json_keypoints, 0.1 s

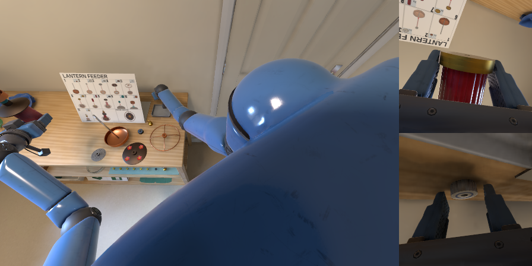R 801 -378 873, 67 -15 -73, 22 98 0, 48. L 800 174 1128, 86 -36 -38, 38 92 0, 65. Base. Camera 77 -49 1584, 34 -37 -86, -73 -68 0
{"right": {"points": [720.8, -360.0, 960.5, 793.3, -411.3, 872.8, 808.3, -344.5, 872.9]}, "left": {"points": [697.7, 216.6, 1173.0, 816.6, 213.1, 1127.6, 784.0, 134.6, 1127.9]}, "base": [0.0, 0.0, 0.000]}

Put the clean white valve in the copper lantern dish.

{"right": {"points": [721.6, -360.2, 958.9, 794.2, -411.5, 871.3, 809.2, -344.7, 871.4]}, "left": {"points": [696.9, 216.7, 1173.9, 813.8, 208.1, 1128.8, 785.4, 139.8, 1129.0]}, "base": [0.0, 0.1, 0.000]}
